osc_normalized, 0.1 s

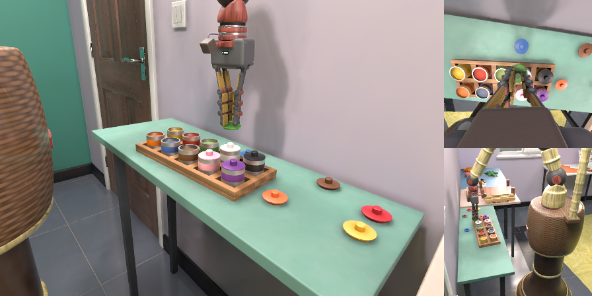R 578 -158 124, 5 0 -100, 28 -96 1, 13. Camera 184 -646 275, 56 75 -35, 81 -59 4

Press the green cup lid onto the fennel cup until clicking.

[-0.060, 0.074, -0.019, 0.000, 0.000, 0.000, 0.88]
